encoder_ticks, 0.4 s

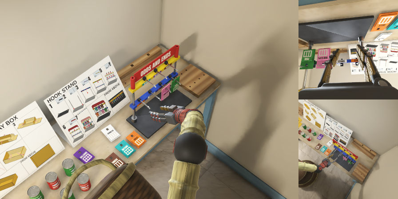R joints 45 -4 56 83 80 42 -118, 606 -322 125, 78 15 -61, -17 98 2, 61. Torso joints 58. Base. Camera -220 281 1481, 53 -35 -78, -54 -84 1
2564,2003,2684,2993,2961,2527,709,61,58,0,0,2048

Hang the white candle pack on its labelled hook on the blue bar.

2428,2041,2524,3098,2653,2392,1077,61,58,0,0,2048
